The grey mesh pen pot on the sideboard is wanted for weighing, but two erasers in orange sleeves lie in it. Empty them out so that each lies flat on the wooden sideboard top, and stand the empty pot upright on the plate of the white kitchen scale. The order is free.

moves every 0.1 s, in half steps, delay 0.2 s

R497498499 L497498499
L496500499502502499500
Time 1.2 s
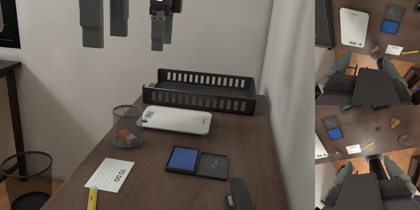C521 R481523377500600500476500403094e430424355 L504543464499600500476499403094e459434448

L491502499504506499500
L483508499509512495500
L477514501514520491500
L471518501515526489500
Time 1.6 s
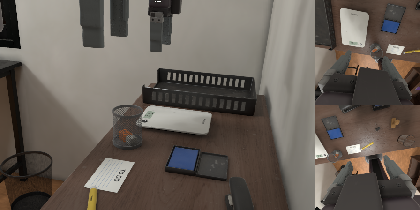C521 R481523377499600500476500403094e430424356 L503544464501600503472503404094e459434447

L466522498515530487500
L463528497512532484500
L463530495507532481500
L460532492500530479500
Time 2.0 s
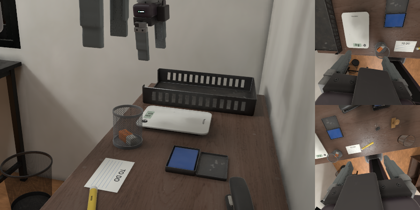C521 R480523377499600500476500403094e430424356 L496549464512599511454516413094e456432446

L457534490493528477500
L457536490486524475500
L460536487479516473500
L464534486475508474500
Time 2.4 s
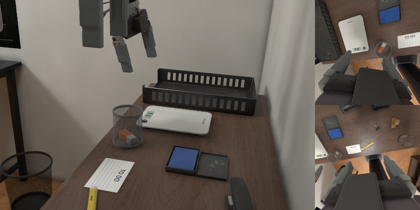C521 R480523377499600500476500403094e430424356 L488557463529596503440521423094e456434453

L466530485471504473500
L470526484471500473500
Re500500500 L473522487471496475500e486560582
L477520488471494475500e481564581
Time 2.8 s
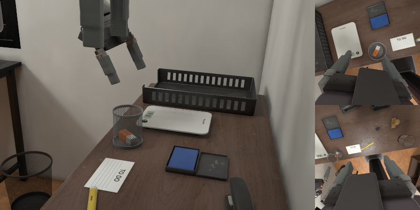C521 R481523377499600500476500403094e430424356 L482564460547587484441517421094e454444469

L479520488471492475500e473572575
Re500500500 L480520489471490475500e462576566
L481518491473490475500
L482516491473490473500
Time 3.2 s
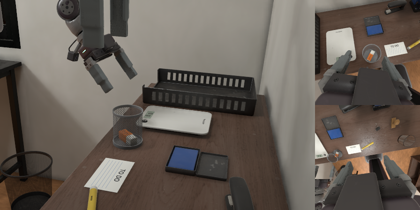C521 R481523377499600500476500403094e430424355 L478568458562573470448510415094e448458484

L482516491475488472500
L485514492477488474500
L487512493480490477500
L490508495484494482500
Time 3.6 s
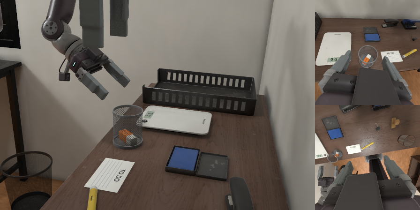C521 R480523377499600500476500403094e430424355 L475572456577553464456503410094e439475495

L492506496490496488500
L497502497496496493500
hold
L498498501
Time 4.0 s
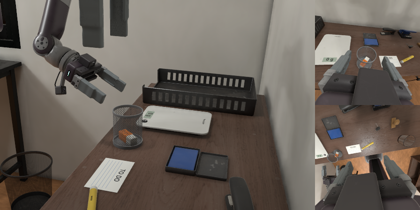C521 R480523377499600500476500403094e430424355 L474573455583542463459500409094e434484498

hold
hold
hold
hold
L497496497
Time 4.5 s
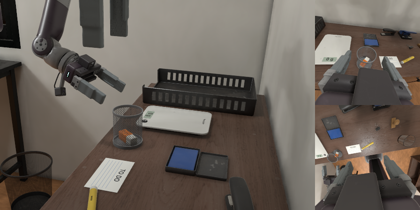C521 R480523377499600500476500403094e430424355 L474573456583542464460500408094e433484498

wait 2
L499500498
L505510496
L514522491
L525540486500502500500
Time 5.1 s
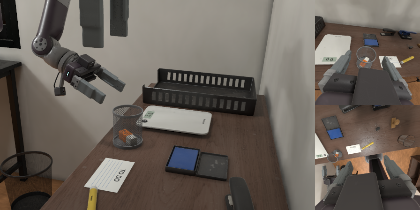C521 R480523377499600500476500403094e430424355 L474574455583542464460500408094e434485497

L534556481
L536558481
L536554481
L533544484
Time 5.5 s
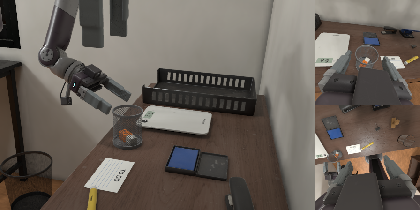C521 R480523377500600500476500403094e430424355 L480583453583542462459500409094e443495492

L529532485
L519518488
L510510493
L503504497
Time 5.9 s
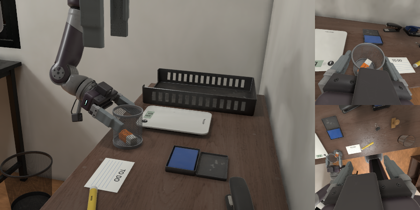C521 R481523377499600500476500403094e430424355 L487592450583542463459500409094e450502486

hold
hold
L497496499500500500460
L497496499500500500460
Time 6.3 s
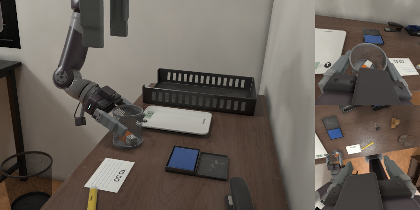C521 R481523377499600500476500403094e430424356 L488593449583542463459500409094e451502485

L497498499500500500460
hold
hold
L497498499502500499460
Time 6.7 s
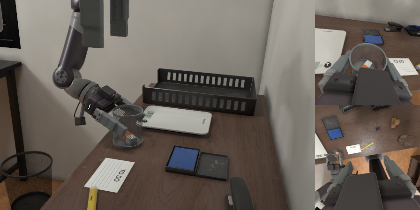C521 R481523377499600500476500403094e430424355 L488593449583542463459500409089e451502485

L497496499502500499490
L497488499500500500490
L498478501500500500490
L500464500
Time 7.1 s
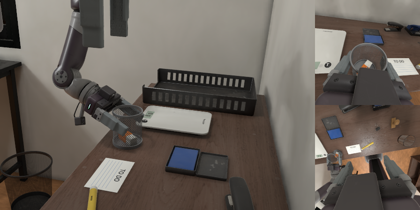C521 R481523377499600500476500403094e430424355 L488592449583543463459500409083e451502485

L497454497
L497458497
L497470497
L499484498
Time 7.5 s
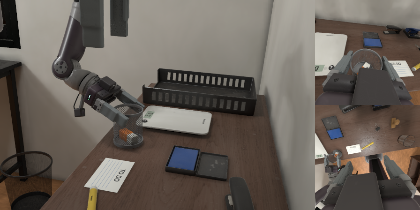C521 R481523377499600500476500403094e430424355 L488585449583543463459500409084e452494486

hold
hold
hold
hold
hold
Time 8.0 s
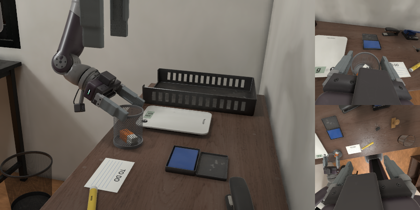C521 R481523377499600500476500403094e430424355 L488583449583543463459500409084e452492486

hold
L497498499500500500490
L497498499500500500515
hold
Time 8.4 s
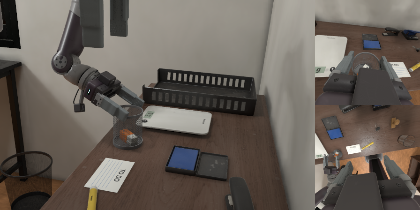C521 R481523377499600500476500403094e430424355 L488583449583543463459500409079e452492486

hold
hold
L499504498
L500516500
L500530500
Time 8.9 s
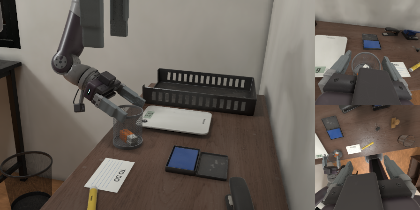C521 R481523377499600500476500403094e430424355 L488583449583543463459500409094e452493486

L500540500499498498500
L497538499
L497526499
L497514499
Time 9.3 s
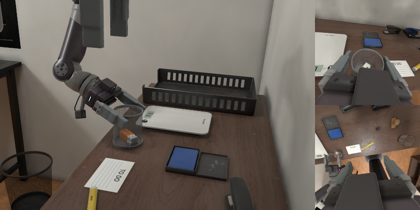C521 R481523377499600500476500403094e430424355 L488590449583542463460500409094e451501485

hold
hold
L497498499501500502460
L497498499500500500460
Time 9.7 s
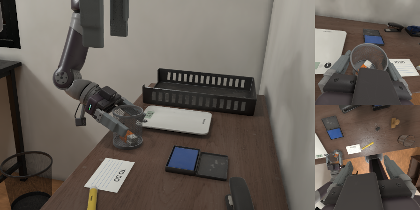C521 R481523377499600500476500403094e430424355 L488593449583542463460500408094e451503485

L497496499500500500460
L497496499500500500490
L497496499500500500490
L497490499502500499490
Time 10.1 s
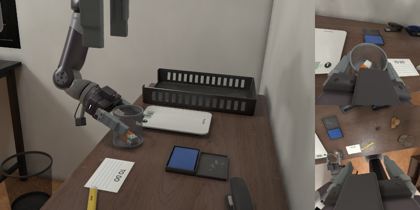C521 R481523377499600500476500403094e430424355 L488593449583542463460500408083e451502485

L497480499
L497464499
L497454499
L499456498
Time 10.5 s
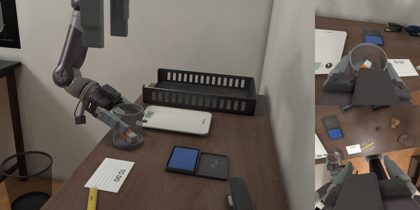C521 R481523377499600500476500403094e430424355 L488591449583543464460500408083e451499485

L499468498
L497482499
hold
L497498499
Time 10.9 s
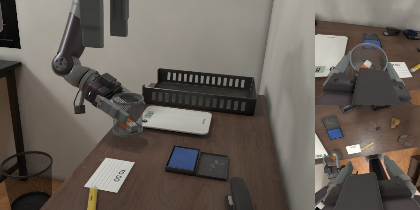C521 R481523377499600500476500403094e430424355 L488583449583543464460501408083e452492486

hold
L497498499498500501500
L499498496494500502500
L500498492490498503500
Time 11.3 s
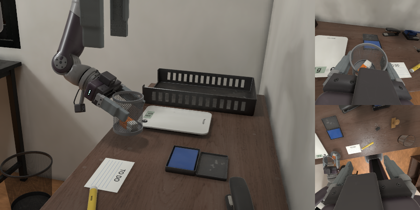C521 R481523377499600500476500403094e430424355 L488583449583542464460500408083e452493486

L502496487483494507500
L505496482474492510500
L507496477469492514500
L507498477467492514500
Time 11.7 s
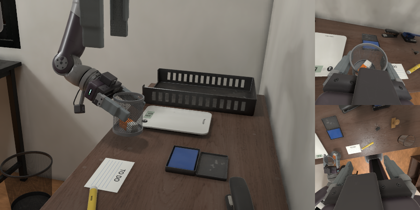C521 R481523377499600500476500403094e430424356 L489583448582542462463490408083e454493484

L507496477467492516500
L506496477467492516500
L506498477467492516500
L506498477467492516500
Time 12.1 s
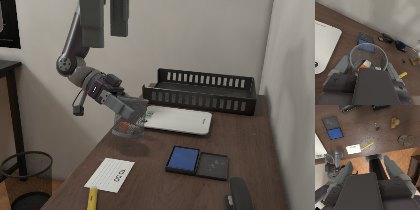C521 R481523377499600500476500403094e430424356 L491583443580542457471464411083e458493481

L506498477468492518500
L506498479470492518500
L506500479470492518500
L504500480469490520500
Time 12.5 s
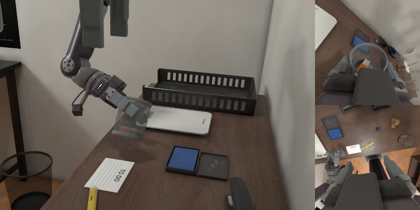C521 R481523377499600500476500403094e430424356 L493583438577541452483441421083e461493478

L504500480469490520500
L504500480469492520500
L503502482470492520500
L503504482471492522500
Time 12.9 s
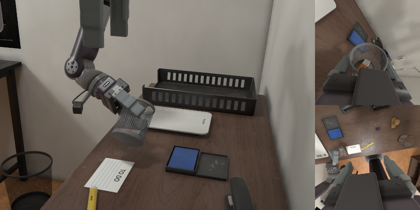C521 R481523377499600500476500403094e430424356 L494584434575541448497423436083e464494476

L503504482471492522500
L504504484469492522500
L502504485471492522500
L500506485472492523500
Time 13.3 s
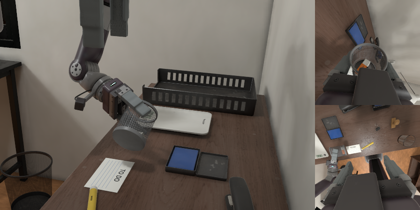C521 R481523377499600500476500403094e430424356 L495585431572541443514412454083e466495473

L500508487472492523500
L500510487472492523500
L500510487472492525500
L499510490472492525500
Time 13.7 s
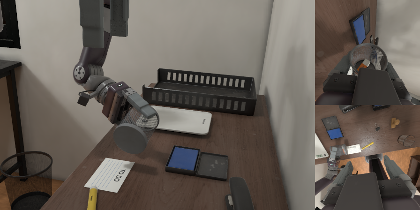C521 R481523377499600500476500403094e430424356 L496587428568540439531408475083e467497472

L498510488472492525500
L499510490474492525500
L499508490475492527500
L498508488475492527500
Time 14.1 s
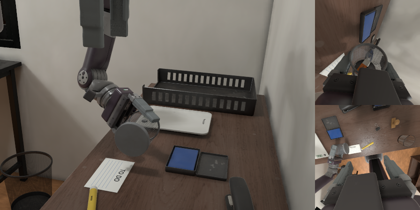C521 R481523377499600500476500403094e430424356 L497590426565540435549413495083e468499470

L498508488475492527500
L498508488475492527500
L498506488475492529500
L498502488475492529500
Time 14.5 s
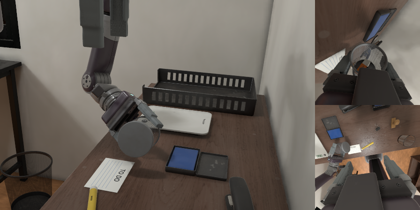C521 R481523377499600500476500403094e430424356 L497592424561540431565425514083e469501469

L496500489477492528500
L496500489477492528500
L497500490482494522500
L498498492488496514500
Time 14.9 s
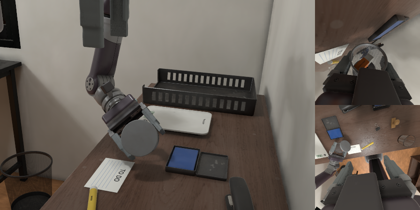C521 R481523377499600500476500403094e430424356 L497593422557540428577444530083e470502468

hold
hold
L497498499500500500500
hold
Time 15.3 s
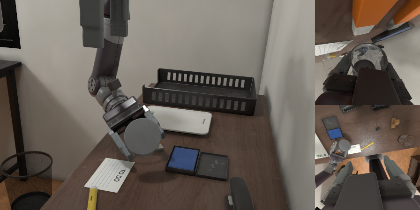C521 R481523377499600500476500403094e430424356 L497594421555539426581454536083e470502467

L497496499
L497492499503500497500
L497488499506502492500
L498478501512504484500
L500470500518504476500
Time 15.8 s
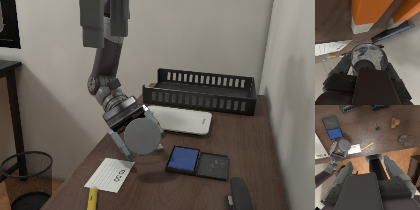C521 R481523377499600500476500403094e430424356 L497593420555540427580451534083e470501467

L501468504523506472500
L502470508525506471500
L507472515527506471500
L510476520527506471500
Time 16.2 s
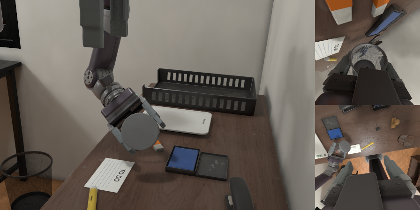C521 R481523377499600500476500403094e430424356 L497587422560540431571433522083e470496468

L513482527527506471500
L514486531527506473500
L516486537528504475500
L516488539528504475500
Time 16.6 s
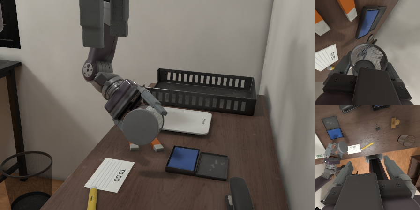C521 R481523377499600500476500403094e430424356 L500583427565540436555417504083e469492470

L516490539528506475500
L519492540530506474500
L519492542530506476500
L519492542531504478500
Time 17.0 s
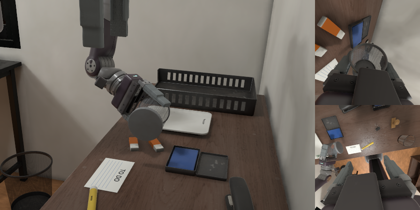C521 R481523377499600500476500403094e430424356 L505582437571540442537409481083e467490473

L519490542531504478500
L517492543531506478500
L517492543533506477500
L517492543533506479500
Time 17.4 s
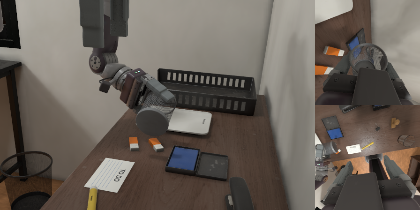C521 R481523377499600500476500403094e430424355 L509581445575541448523410462083e465488476

L519492542534504481500
L519494542532504482500
L517494541532506482500
L517494541534506481500
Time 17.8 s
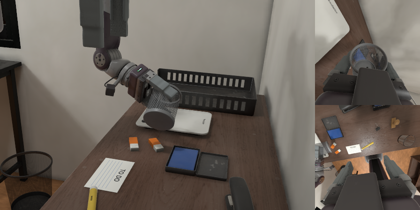C521 R481523377499600500476500403094e430424355 L513580454579542454508420441083e463487478

L517494541535506483500
L517496541535506483500
Re501502504 L517496541535506483500e500502513
L517498541535506485500
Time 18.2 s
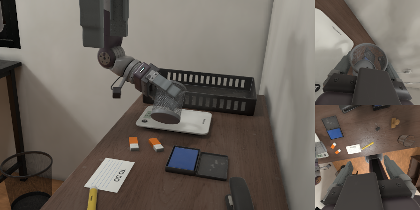C521 R481523377499600500476500403094e430424355 L517579463582542461495437423083e462487480

L517500541536504487500
L517500541536504487500
L517500541536506487500
L516500539536506487500
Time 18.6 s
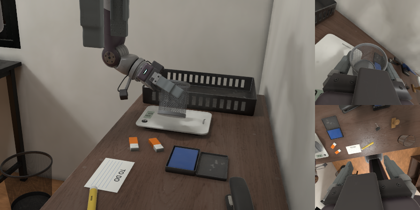C521 R481523377499600500476500403094e430424355 L521580472585542468486459410083e462488482

L514504540536506489500
L514506540536506489500
L513516536534506489500
L511526528527504494500
